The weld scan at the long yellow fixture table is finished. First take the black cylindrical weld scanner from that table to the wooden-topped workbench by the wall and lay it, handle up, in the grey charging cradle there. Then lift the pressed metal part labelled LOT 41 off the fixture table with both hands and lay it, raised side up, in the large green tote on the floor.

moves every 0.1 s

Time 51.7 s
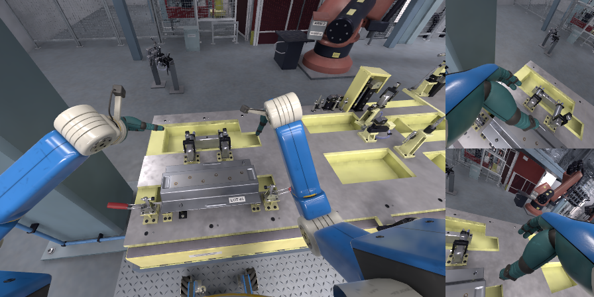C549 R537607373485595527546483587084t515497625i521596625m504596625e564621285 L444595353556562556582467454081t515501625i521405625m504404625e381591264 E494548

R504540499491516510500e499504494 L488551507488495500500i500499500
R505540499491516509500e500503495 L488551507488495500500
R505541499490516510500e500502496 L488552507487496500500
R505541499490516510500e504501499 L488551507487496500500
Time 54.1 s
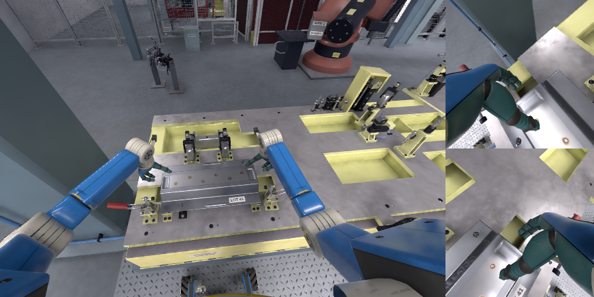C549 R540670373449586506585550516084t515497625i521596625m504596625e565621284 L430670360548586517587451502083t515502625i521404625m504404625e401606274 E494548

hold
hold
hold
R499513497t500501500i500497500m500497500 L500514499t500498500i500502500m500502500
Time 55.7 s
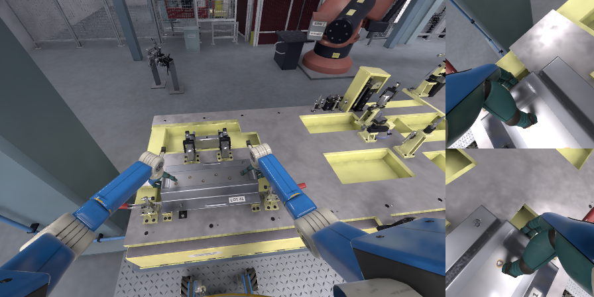C548 R534688372448585507585550517056t515506624i521576625m504578625e562621285 L435687361549585518586450502055t516492624i521422625m504423625e410611276 E494548

Ri500495500m500495500 Li500505500m500505500
Rt500505500i500495500m500495500 Li500505500m500505500
Rt500505500i500495500m500495500 Li500505500m500505500
Rt500501500i500495500m500495500 Li500505500m500505500
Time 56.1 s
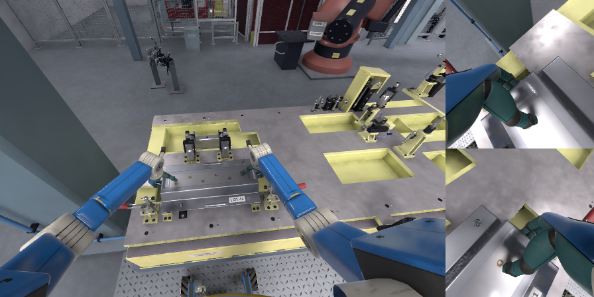C548 R534687372448585507585550517049t515507624i521570625m504571625e562621285 L435688361549585518586450502050t516494624i521429625m504429625e410611276 E494548

Ri500495500m500495500 Li500505500m500505500
Ri500495500m500495500 Li500505500m500505500
Ri500495500m500495500 Li500505500m500505500
Ri500495500m500495500 Li500505500m500505500
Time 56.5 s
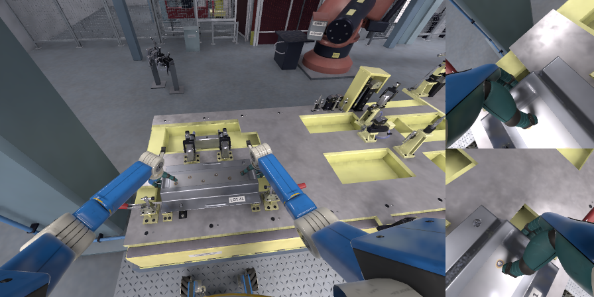C548 R534688372448585507585550517044t515506624i521565626m504565625e562621285 L435688361549585518586450502044t516494624i521435626m504435625e410611276 E494548

Ri500501500m500495500 Li500506500m500505500
Ri500501500m500495500 Li500501500m500505500
Rm500495500 Lm500505500
Rm500495500 L502503499500500501500m500505500
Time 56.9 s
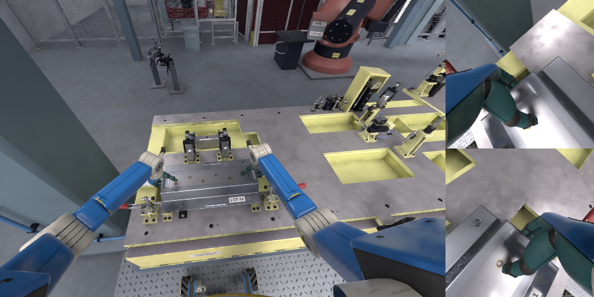C548 R534688372448585507585550517042t515506624i521566626m504559625e562621285 L435688361549585518586450502041t516494624i521436626m504441626e410611276 E494548

Rm500495500 Lm500505500
Rm500495500 L502503499m500506500
Rm500495500 Lm500506500
Rt500505500i500499500m500499500 Lt499490500i500505499m500502499
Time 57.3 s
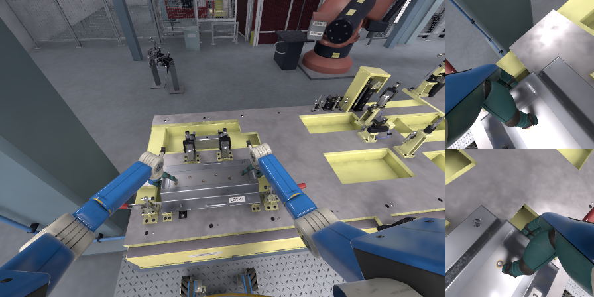C548 R534688372448585507585550517038t515506624i521566626m504553626e562621285 L435688361549585518587450502037t516494624i521436626m504448626e410611276 E494548

Rt500517499i500491498m500498498 Lt500488500i500506499
Rt501529496i499484494m500495496
Rt502538493i499479492m500492495
Rt502534494i499483494m500494497
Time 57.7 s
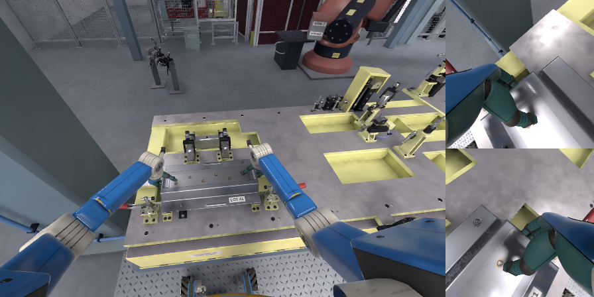C548 R534687372447585507584551516030t515510624i521561624m504549622e562621285 L435688361549585518586450502036t516493624i521436626m504447625e410611276 E494548

Rt502534494m500497499
Rt502534493
Rt502535493i500485495
hold
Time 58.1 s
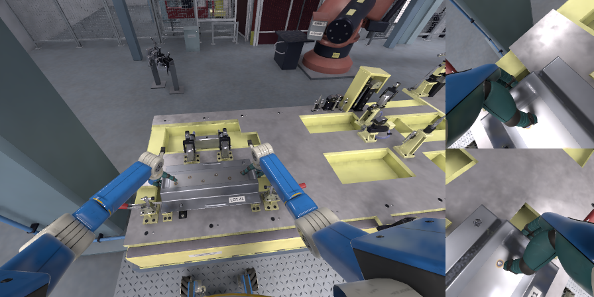C548 R534687372446584507583553516028t516511624i521560624m504548622e563621285 L435688361549585518586449502036t516493624i521436626m504447625e410611276 E494548

R500501499 L502501499
R500497499 L502497499
R500492499 L501492499
R500488499 L501488499i500508498
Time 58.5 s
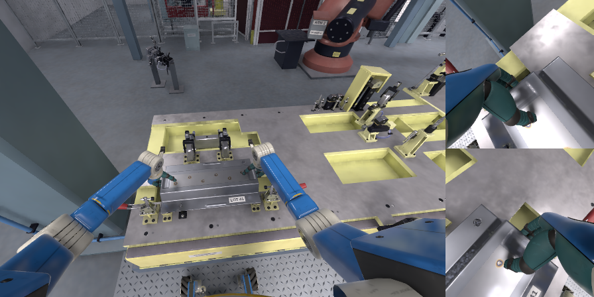C549 R534686371445583506583553515026t516514624i522561624m504549622e563622283 L435686360549585517586450503034t516489624i521434626m504446625e409611274 E494548

R500484499t501531493i499483494m501496498 L502484499t499491500i499510497m500501499
R500483499 L503482500t500491499
R500480499 L503479501t500490499m500503498e494492504
R501478500 L504475502t501490499i500511497m500504498
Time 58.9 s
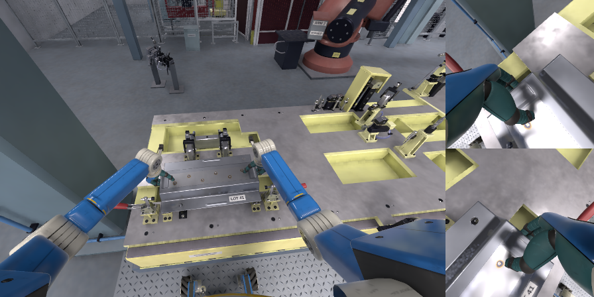C549 R534680371445584506583553516023t515517624i522560624m505550623e565622283 L434682359549585517586450504030t515484624i520434626m504444625e407610274 E494548

R501474501t502528493m500494496 L504470503t501490499
R502468501 L506463503t501491499i500513497m500507497
R502462501 L507458503t502491499
R501460499 L507456501t502491499i500513497m501508497
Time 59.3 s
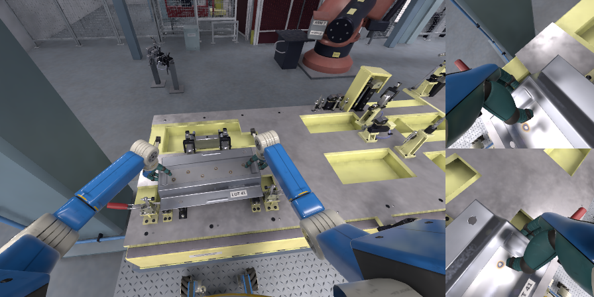C549 R535669371445583506583553516022t514518624i522559623m505551623e566622283 L434670360549585518586449503028t514481624i521435626m504443626e403607273 E494548

R499458498 L505454500t502490498i500513496m501508497
R498455498t504525494i498486495m500492496 L504451500t502488498i499514496
R497455498e502490515 L503451500t502487498e492483511
R497453499 L503451500t502487498i499514496m500509496e493482512
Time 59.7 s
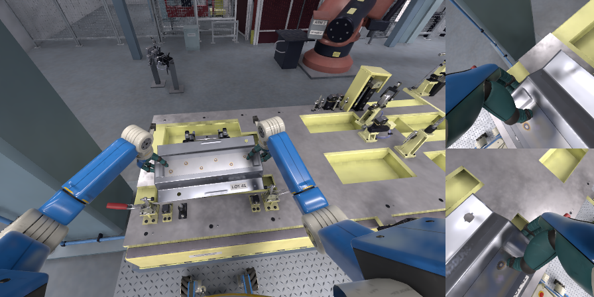C549 R535653371445583507583554516023t512519623i521558623m505555625e567620285 L434653360550585518586449503027t513481624i521438625m504441627e399603274 E494548

R498461498t506525494m500487493 L504461499t503486498e496485511
R498477497 L504476498t504484498i499513496m500512495
L504489498
Rt507525494m499491496 Lt503482497i499515495
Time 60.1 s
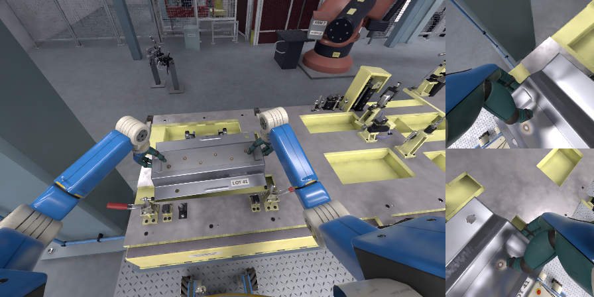C549 R535646371445583506583554517022t513518623i521559623m506552623e568618288 L434646360550585518586449502026t513481624i520438625m503443626e397600276 E494548

Lt504481496m501510496
Lt504480495i500516494m501511495
B498499499
Lt504479495i499517494 B493497498
